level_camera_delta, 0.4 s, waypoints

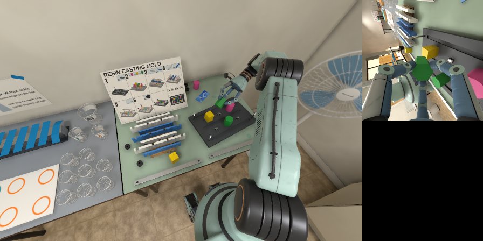R 229 582 513, -67 54 -51, 69 71 -15, 32, tips 0 -24 145, 20 12 145, -21 12 145. Base. Camera 1515, 0 84 54, 100 0 0

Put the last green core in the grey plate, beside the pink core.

R499500493497500502485t500525487i471483480m531483479 B500500500
